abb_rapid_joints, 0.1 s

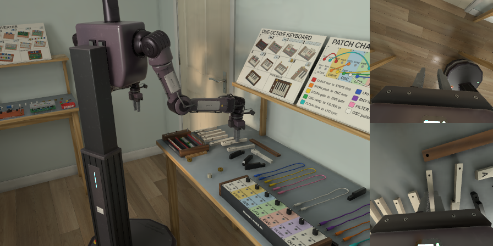R joints 13 8 25 68 -12 -82 25, 481 -416 29, 0 0 -100, -63 -77 0, 12. L joints 19 8 16 65 -19 -85 -16, 534 357 57, 0 0 -100, -29 -96 0, 31. Torso joints 890. Base. Camera -1061 -1163 804, 76 54 -37, 56 -83 -4
T_ROB_R: MoveAbsJ [12.9,7.9,24.6,67.6,-11.9,-82.3,25.4], vmax, fine, tool0;
T_ROB_R: g_MoveTo 11.9;
T_ROB_L: MoveAbsJ [19.3,7.6,16.4,64.7,-18.8,-84.8,-16.3], vmax, fine, tool0;
T_ROB_L: g_MoveTo 30.8;
Set_torso [890.5];
Set_base [0.0,0.0,0.0];

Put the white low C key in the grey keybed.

T_ROB_R: MoveAbsJ [11.3,6.4,24.8,73.2,-12.2,-85.9,25.6], vmax, fine, tool0;
T_ROB_R: g_MoveTo 0.0;
Set_base [0.0,0.1,0.0];
